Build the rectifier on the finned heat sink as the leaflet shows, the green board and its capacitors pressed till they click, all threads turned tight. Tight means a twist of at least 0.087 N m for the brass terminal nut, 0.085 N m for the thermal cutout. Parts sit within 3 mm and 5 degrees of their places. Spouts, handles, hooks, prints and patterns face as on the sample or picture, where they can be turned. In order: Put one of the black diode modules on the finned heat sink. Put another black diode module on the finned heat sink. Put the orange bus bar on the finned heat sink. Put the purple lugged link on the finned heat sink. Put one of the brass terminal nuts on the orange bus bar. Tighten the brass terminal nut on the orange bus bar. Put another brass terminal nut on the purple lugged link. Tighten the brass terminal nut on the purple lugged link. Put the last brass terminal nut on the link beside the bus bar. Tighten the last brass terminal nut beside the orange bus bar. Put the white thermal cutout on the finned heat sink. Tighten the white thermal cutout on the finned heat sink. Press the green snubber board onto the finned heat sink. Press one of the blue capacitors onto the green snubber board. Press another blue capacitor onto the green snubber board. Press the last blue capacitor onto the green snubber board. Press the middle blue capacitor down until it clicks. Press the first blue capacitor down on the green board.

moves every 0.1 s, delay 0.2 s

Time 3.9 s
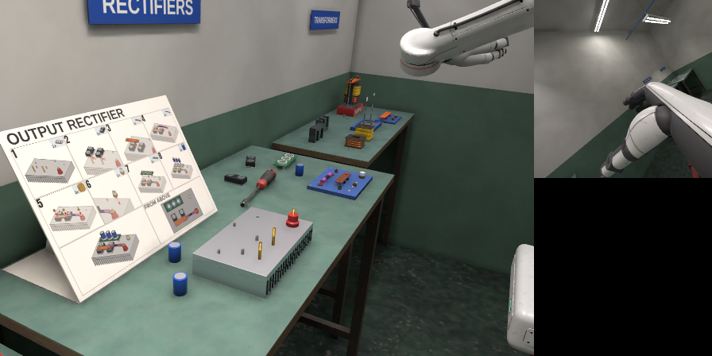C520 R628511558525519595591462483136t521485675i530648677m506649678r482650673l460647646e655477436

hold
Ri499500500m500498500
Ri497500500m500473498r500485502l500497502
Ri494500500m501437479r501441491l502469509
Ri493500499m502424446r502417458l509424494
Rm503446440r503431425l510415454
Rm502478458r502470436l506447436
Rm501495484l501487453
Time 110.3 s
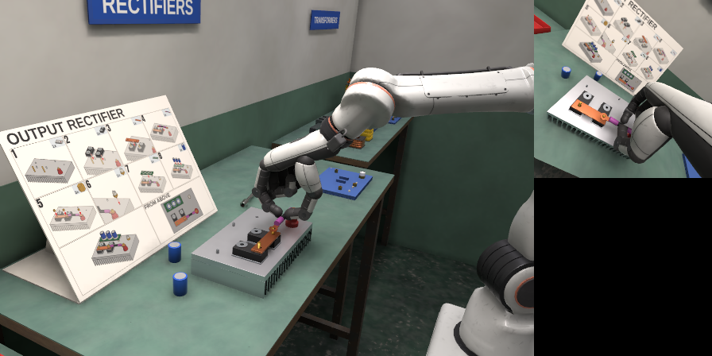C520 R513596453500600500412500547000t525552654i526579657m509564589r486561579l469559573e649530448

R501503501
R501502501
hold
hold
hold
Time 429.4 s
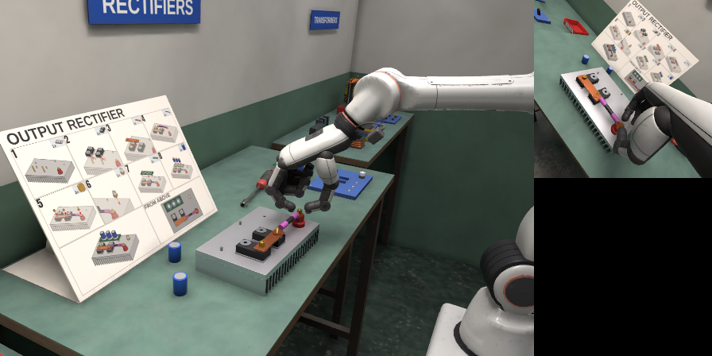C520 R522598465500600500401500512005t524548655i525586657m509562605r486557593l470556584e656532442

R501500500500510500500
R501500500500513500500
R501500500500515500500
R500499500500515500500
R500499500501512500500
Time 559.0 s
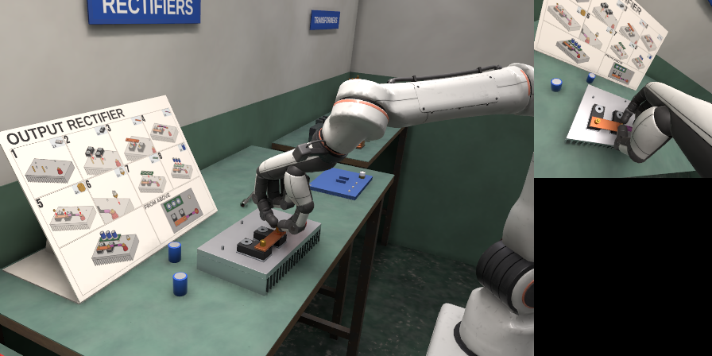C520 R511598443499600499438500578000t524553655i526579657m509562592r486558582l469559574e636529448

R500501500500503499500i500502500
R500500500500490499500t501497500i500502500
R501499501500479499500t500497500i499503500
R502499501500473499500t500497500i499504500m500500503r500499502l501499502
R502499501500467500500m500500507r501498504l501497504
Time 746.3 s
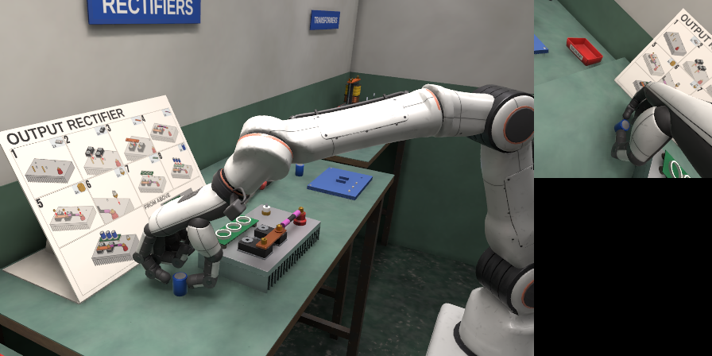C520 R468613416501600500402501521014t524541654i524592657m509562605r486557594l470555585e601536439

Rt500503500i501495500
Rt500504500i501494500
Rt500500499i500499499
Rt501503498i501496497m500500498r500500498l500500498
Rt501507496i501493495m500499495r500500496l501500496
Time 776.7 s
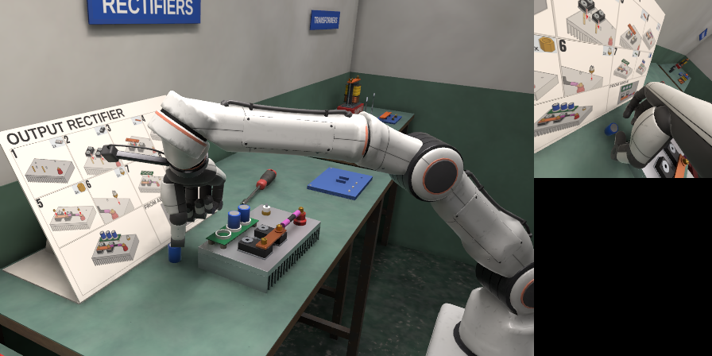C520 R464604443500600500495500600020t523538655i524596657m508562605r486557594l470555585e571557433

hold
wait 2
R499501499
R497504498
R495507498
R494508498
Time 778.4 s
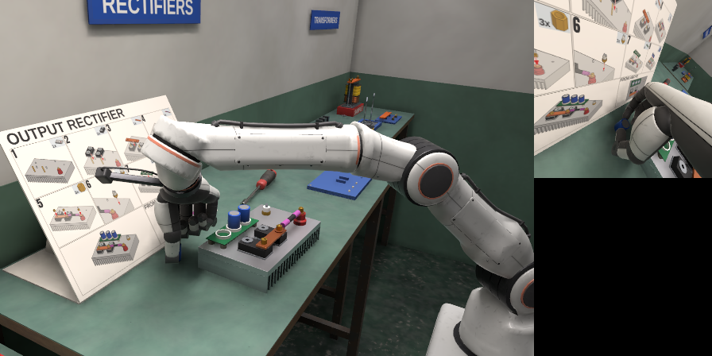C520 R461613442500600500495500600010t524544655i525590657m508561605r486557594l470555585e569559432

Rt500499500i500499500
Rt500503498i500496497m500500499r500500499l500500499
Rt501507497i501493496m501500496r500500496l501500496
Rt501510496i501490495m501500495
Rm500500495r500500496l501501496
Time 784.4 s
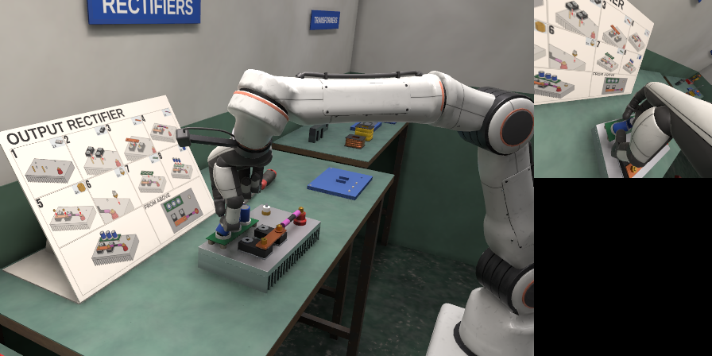C520 R485595442500600500473500596014t524541654i525592657m509562597r485559586l469557578e599537438

Rt500498500i500499500m499501501
Rt500501500i500497500
Rt500503500
Rt500505500m500500501
Rt500501499
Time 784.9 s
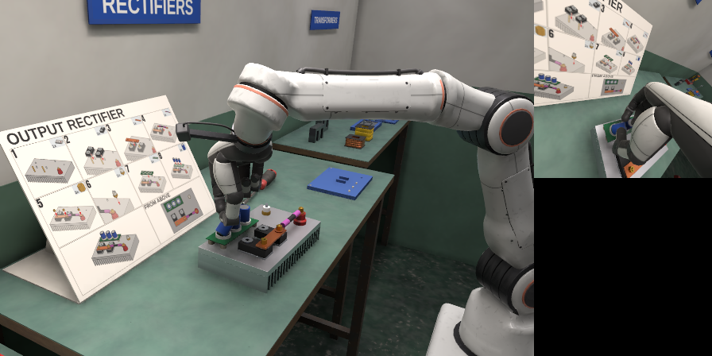C520 R485593442500600500473500596004t524547655i525584657m509562605r486557593l469556585e599537438

Rt500504498i501495497m500500498r500500498l501500498
Rt500503500i501495500m499500500r500500501l501500500
Rt500503501r500500501
R501501501t500503501i501497501
R501502501t500504500i501495500
R502504500t500504500
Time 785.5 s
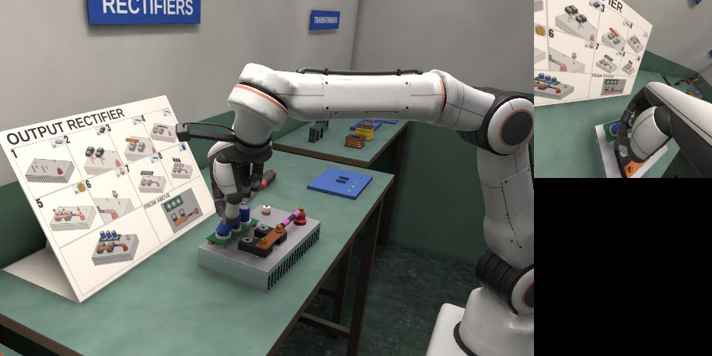C520 R485593442500600500473500596000t525553654i526578657m508561604r486557594l470556584e599537438

R502505500t500504500
R502508500t500502498i500497498
R502513500t500502499i500497499m501500497r500500496l500500497
R503517500t501506497i501494497m501500496l500500496
R503516501t500504498i500495498m501500496r500500496
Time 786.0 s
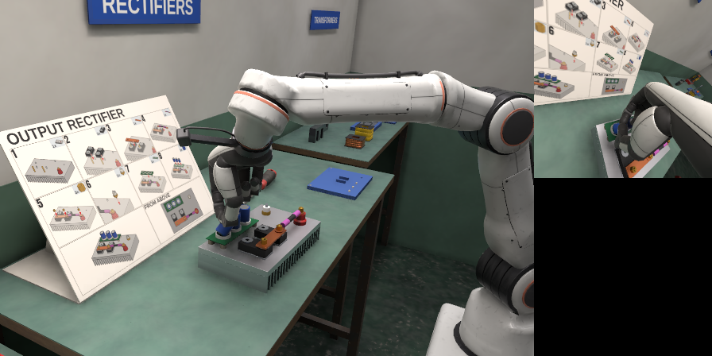C520 R485595442499600500473500596000t524557655i528574656m508561605r486557594l470556585e600536438

R503519501t501505499l500501498
R503521501i500495499m500501498r500501498
R504521500t501507500
R504521500i501494499l501500499
R503518501
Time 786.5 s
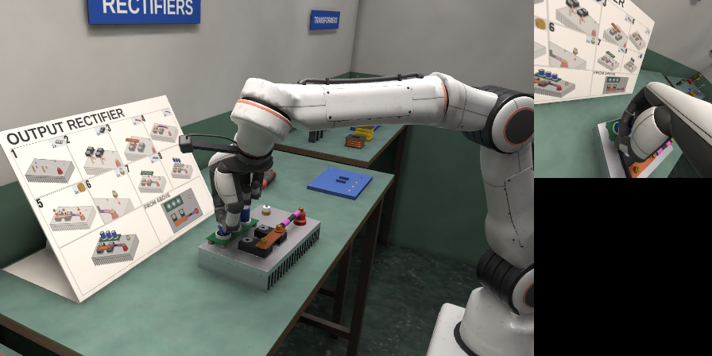C520 R485597442498600500472499596000t524556652i527573654m509562600r486558589l469556580e600536438

R503514501t501509499i501493499m500500499r500500499
R502508501
R502501501i501492498m500500498r500500499l500500499
R501496501t501510497r500501499
R501491501i501491495
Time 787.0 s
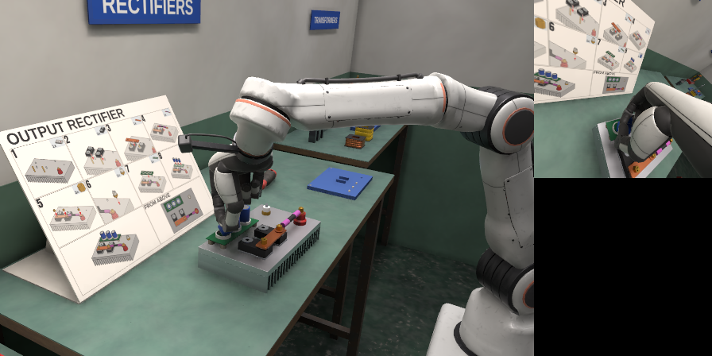C520 R485597442499600500472500596000t524556652i528573655m509562598r486558588l470556579e600536438

R501488501t502507497i501494496
R501489501t501497499i499505499m500500503r500499503l501500502
R501492501t500485501i497518500m500501505r500500503l501498504
R501493500t500480503i497522501r499501504l501498504
R501495500m500500503r500500503l500500503
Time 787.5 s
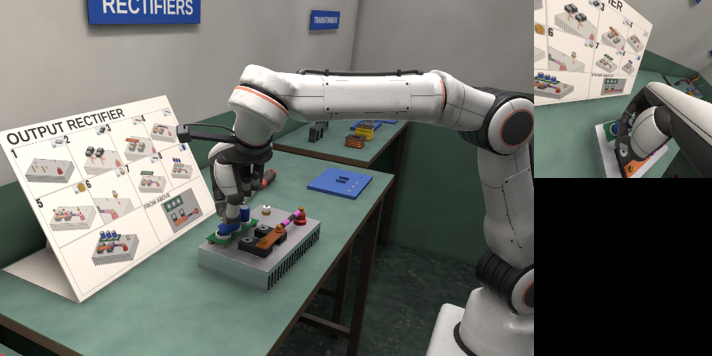C520 R485593443500600500473500596000t524557653i527574656m509562598r486558587l470556579e599537438

Rt500493501m500500503r500500503l500500502
Rt500498499r500499502l500501502
Rm500499502r500499502l500500501
Rt500500499
R502500501499498502500
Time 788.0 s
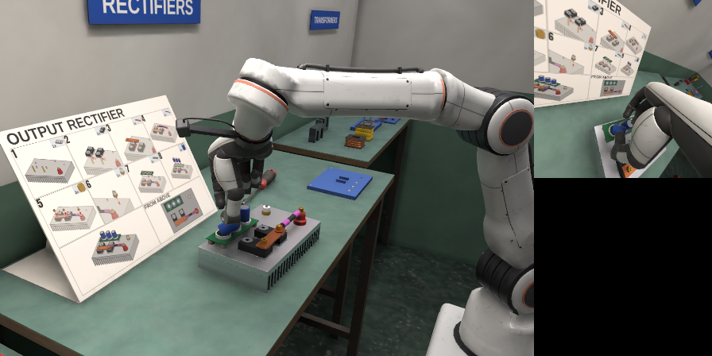C520 R485591442500600500473500596021t524537655i524596657m509563604r486558593l470555584e599537438

R502503501499496505500
R503505502498495508500
R504507501497493510500
R504507502497494509500
R503507501497496507500
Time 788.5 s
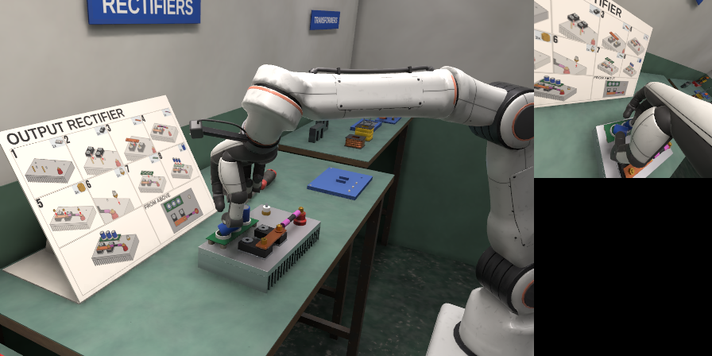C520 R485593443492600497467500594020t524537655i524596657m509562605r486557594l469555585e605534440

R502508500498497504500
R502509500
R501509501
R501507501
R501505501
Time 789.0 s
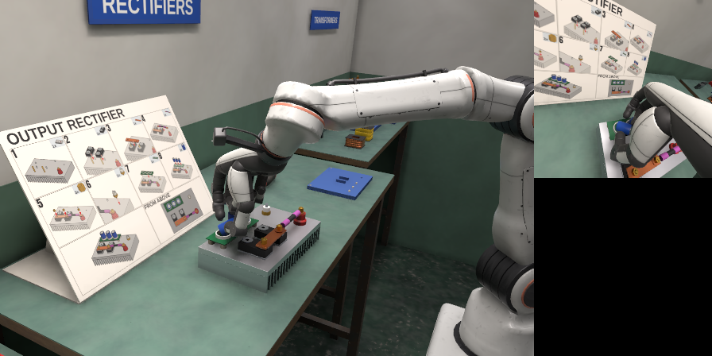C520 R485598442484599493461501592020t524537655i524596657m509562605r486557594l469555585e614531442

R501504501
R501502501
R501502500m499500501
Rt500503500i500497500
Rt500505500i500495500
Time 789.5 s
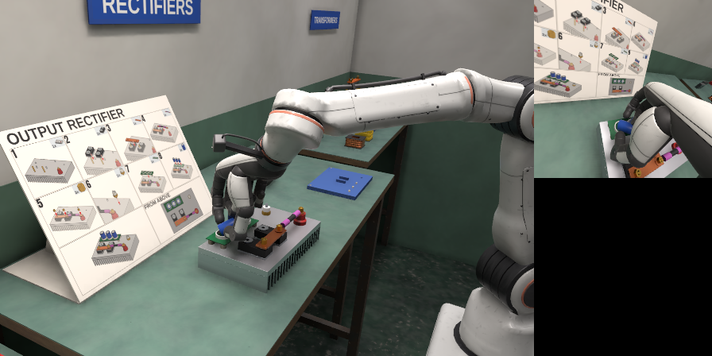C520 R485600443484599493461500592020t524537655i524596657m509562605r486557594l469555585e614531442

Ri500495500
Rt500503500i501494500
Rt500502500i501494500
Rt500502500i501494500
Rt500502500i500494499
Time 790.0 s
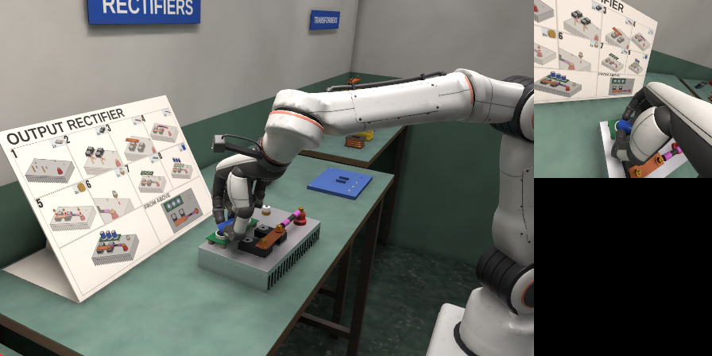C520 R485600443484599493461500592012t524542655i525590657m508562605r486557594l469555585e614532442

Rt500503500i500498499
Rt500504500
Rt500500499i500497499
Rt501502498i501494498m500500497r500500497l501501498
Rt501505497i502491496m501500495r500500496l501501496
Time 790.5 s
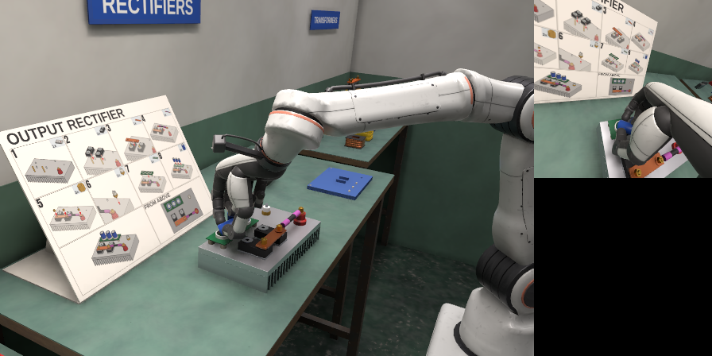C520 R485600443484599493461500592007t524545655i525586657m508562605r486557594l469555585e614532442

Ri501493497r500500496
Rt501508497i501492497m500500496r500500496l501501496
Rm500500496r500500496l501501497
Rm500500496r500500496l501501497
Rm500500496r500501496l500501497
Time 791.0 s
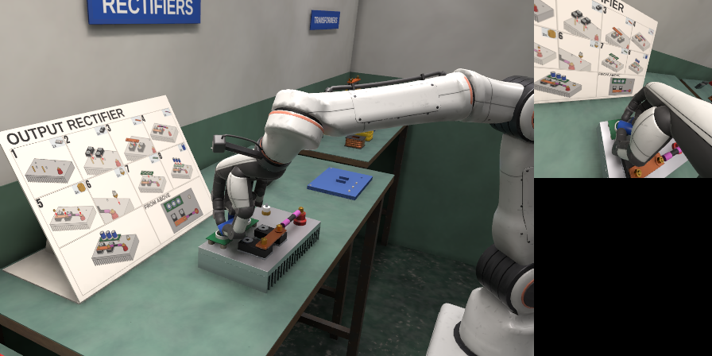C520 R485600443484599493461500592007t524545654i526584657m509562599r486557588l470557579e614532442

Rm500500496r500501496l500501497
Rm500500496r499501496l500501497
Rm500500496r499501496l500501497
hold
Rm500501497r500502498l500501498
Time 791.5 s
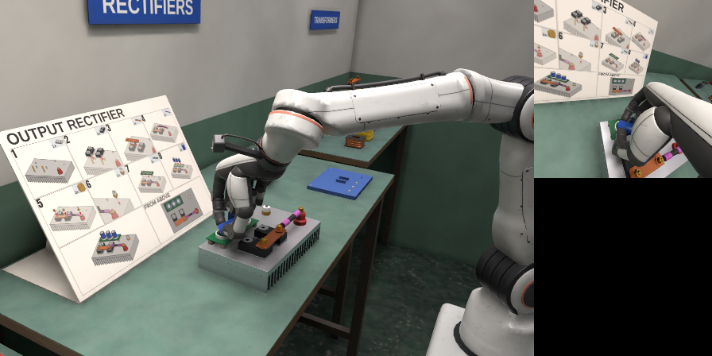C520 R485600443484599493461500592007t524545654i526584657m509562593r486558582l470558574e614532442

hold
hold
hold
hold
hold
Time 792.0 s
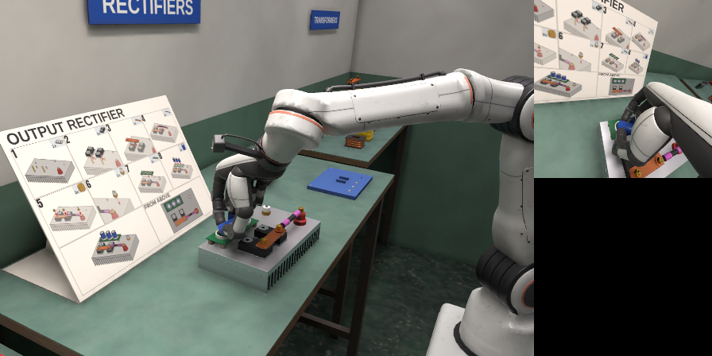C520 R485600443484599493461500592008t524545654i526584657m509563590r486560580l469560572e614532442

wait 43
R502499500i501491496m500501499r499501499
R502498500t502509497i502490495
R501496500
R500494499t501506498i501493496
R500494499t501505499i500494497
R500496499t501504499i500495498r500501500
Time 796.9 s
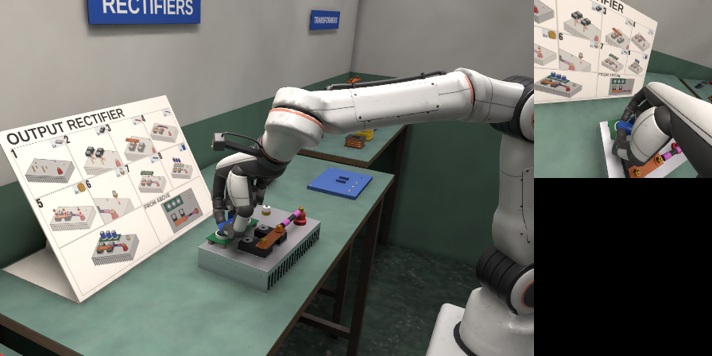C520 R485599442484599493461500592008t524544655i526584657m509564589r485561579l469560572e614532442

R500497500m500499501l500499501
Ri501496498r500500501
hold
hold
R501499500
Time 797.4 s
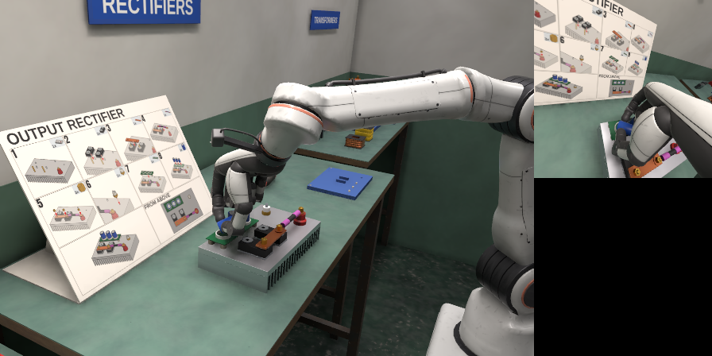C520 R484598442484599493461500592008t525544655i525583657m509564590r486561580l468559573e613532442

R500499499501500498500
R500498499501500496500
R500498500501500494500
R500497501502498493500
R499499500503497491500
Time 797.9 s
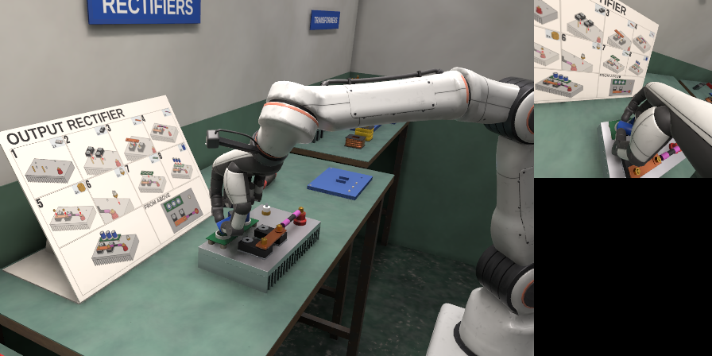C520 R484598442488599494461501592008t525544655i526583657m509563590r486561580l468559573e611532441

R499499499503496490500
R499499499503494489500t501505498i501495497l501500500
R498498500504492488500
R498499500505491487500i501496498
R498499499506491487500
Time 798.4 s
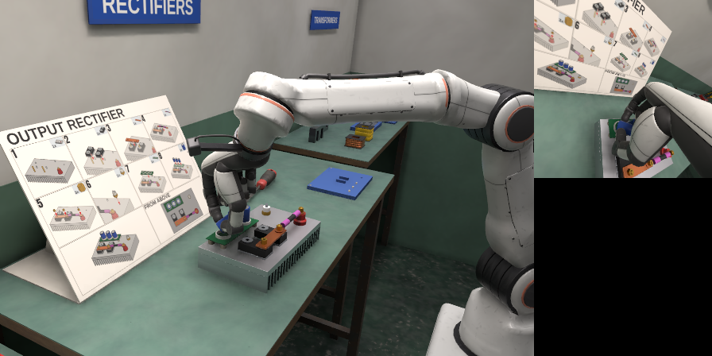C520 R484597442507600500454503589008t525544655i526583657m509563590r486561580l468559573e602535439

R499499499506490487500i500496498
R499499499507489487500
R499499499508488486500
R499499498508488487500i501495498
R499500499508488488500t501506498i501494497
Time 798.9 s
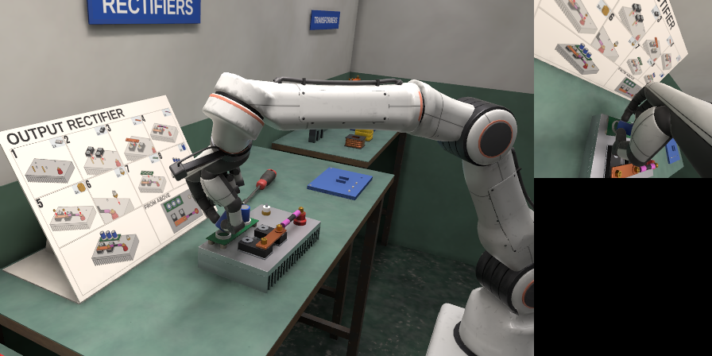C520 R484597442529594516439506579008t525544655i525584657m509563590r486561580l469559573e591541436

R500500499509487489500t501504499i501496498
R500500499509487489500t501505498i501495497r500501499
R500499499509488491500t501506498i501494497
R500500498509488492500t501504498i501496498
R501500499508488493500t501505498i501495498
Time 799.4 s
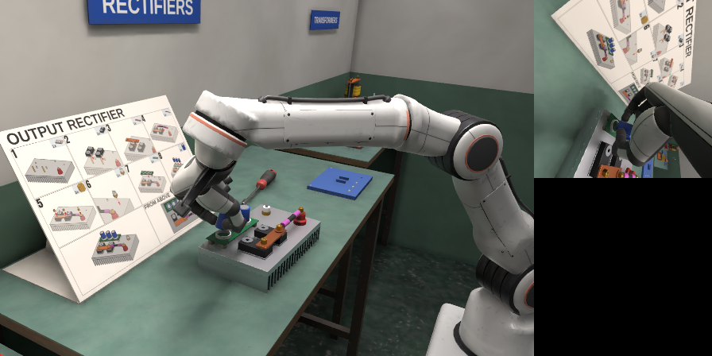C520 R484596442542582539423509564008t525544655i525584657m509563590r486561580l469559573e584546431

R501500500507488494500i501496498
R501500500506489496500
R501500499504490498500i501495497
R502500500503491499500t501506498i501494497
R502499501501492499500t500505498
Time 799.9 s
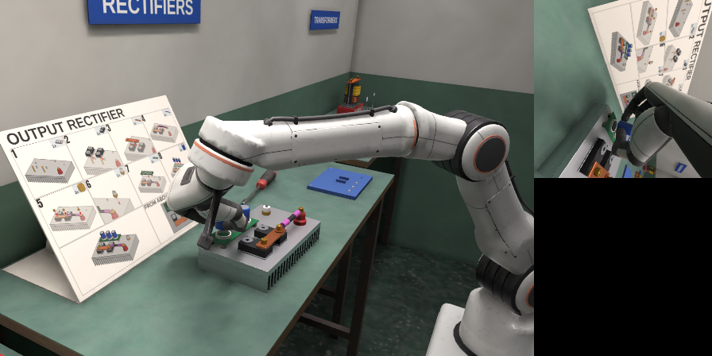C520 R484596443540570559412510547008t525544655i526584657m509563590r486561580l469559573e585546429

R502499500500494500500i500496498m500501499
R501499500500495501500m500501500
R501500500500496501500
R502500501t501504499m500499501
R502499501499499500500
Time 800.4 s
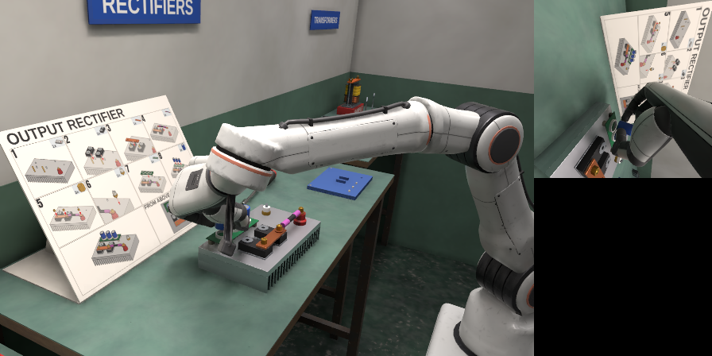C520 R483597443533568565407510536008t524544655i525584657m509564589r486561580l469559573e591542430

Rr500499500
hold
hold
R502501501
R503503501
R503503500
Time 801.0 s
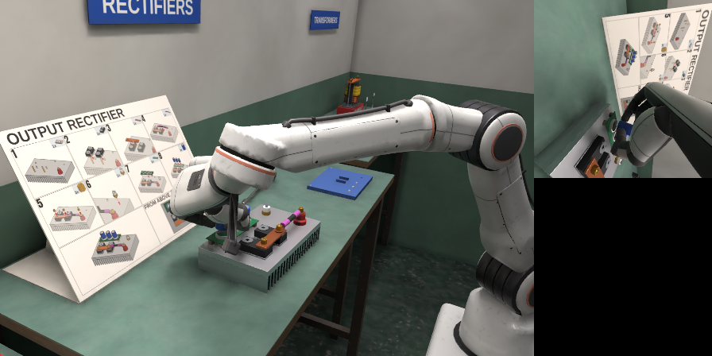C520 R484597443532569565407511535008t525544655i525584657m509563590r486560580l469559573e592541431

R502502500
R501502500
R501502501
hold
R502501501
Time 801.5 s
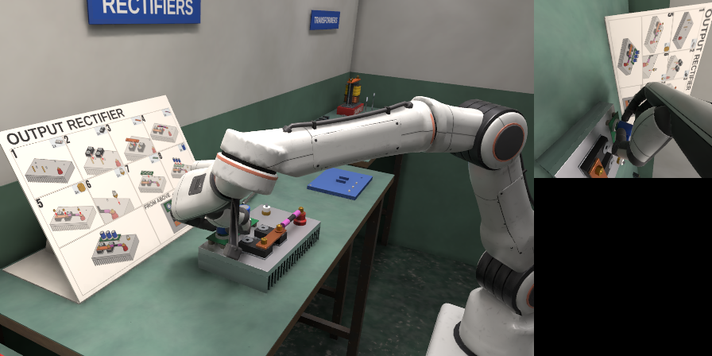C520 R484599443532569565407511535008t525544655i525584657m509563590r486560580l469559573e592541431

R502500501501500500500
R501500501502500500500
R501500500502500499500
R501501500503500499500
R501501500503500499500
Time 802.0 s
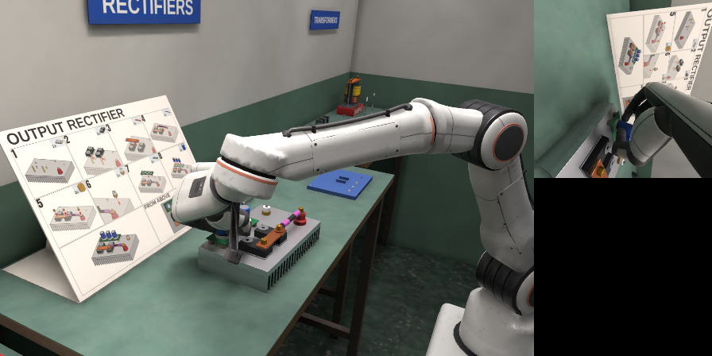C520 R484600444532568566407510535008t525544655i525584657m509563590r486560580l469559573e592541431

R501501500503500499500t501505498
R501501500503500499500t500506498i501495498r499501500
R501501500503500499500t500507497i501494497
Rt500508497i501493497m500501499r500501499
Rt501509497i501492497
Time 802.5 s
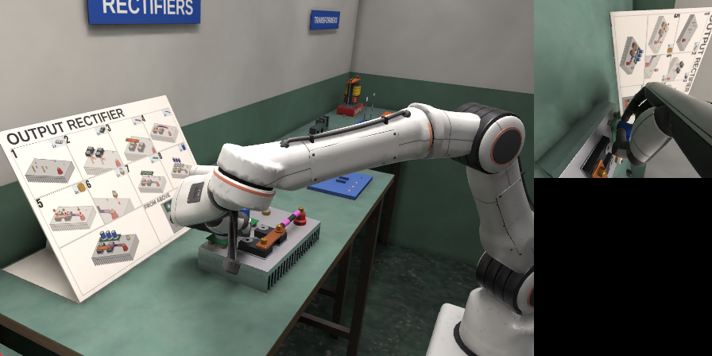C520 R484600444533563570407509535008t524544655i525584656m509563590r486561580l469559573e591542429

Rt502510496i502491496
hold
hold
Rt501505498i501495498
Rt499500500i499500500
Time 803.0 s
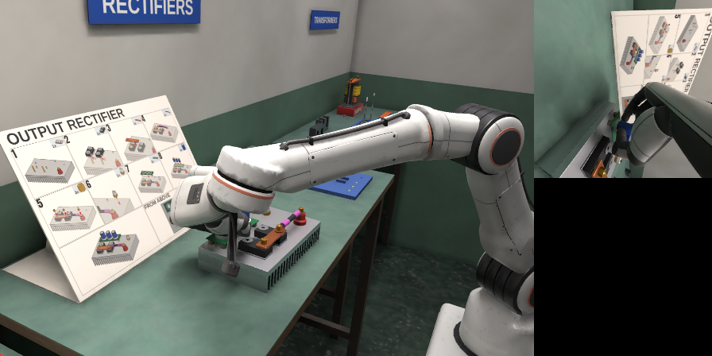C520 R484599444533563571407509535008t524544655i526584657m509564589r486561580l469559573e590543429

R501500500t500499500i500501500
Rt500498500i500502500
R501500501t500497500i500503500
Rt500497500i499504500
Rt500496500i499509500m500498506r500497504l500499502
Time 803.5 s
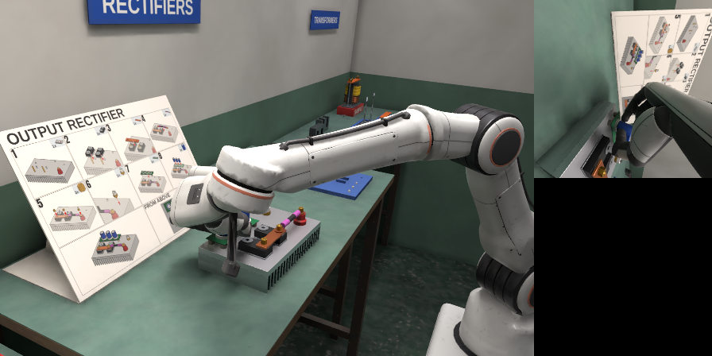C520 R484599443533562571407510535010t524543655i526585656m509564589r486561580l469559573e590543429

Rt500499500i498510501m500497510r500496505l501497508
Ri499505500m500498511r500497509l500499506
Rt500501500i500499500m500500509r500500506l501499503
Ri500498500r500500504l501500502
Rt500501500m500500504r500500503l501500502
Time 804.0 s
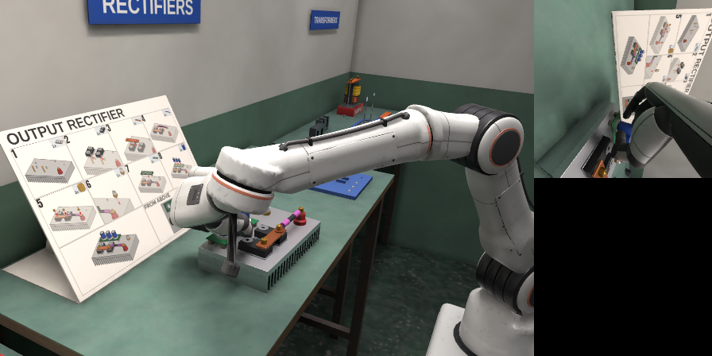C520 R484600444533562571407510535017t524540655i524594657m509561600r486557587l469557579e590543429

Rr500500503l500500502
Rr500500503l500500502
Rr500500503l500500502
Rl501500502
hold
Rl501499501
